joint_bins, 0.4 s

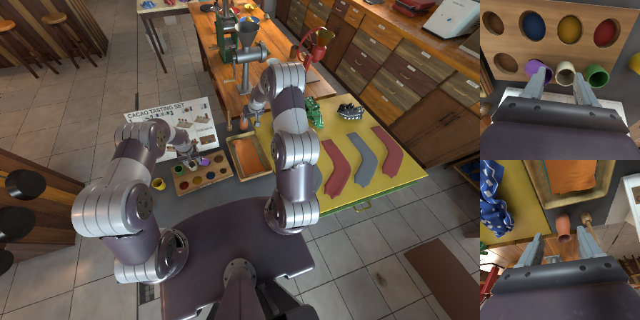R joints 9 43 10 88 9 19 -16, 588 -261 190, 35 0 -94, 1 100 0, 65. L joints -13 28 56 64 1 31 11, 465 97 94, 1 -1 -100, 1 100 -1, 55. Torso joints 826. Base. Camera 7 -20 844, 47 -14 -87, -30 -96 0

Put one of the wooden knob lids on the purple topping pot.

128 128 128 128 128 128 128 176 160 103 142 155 130 113 94 141 128 128 128 128
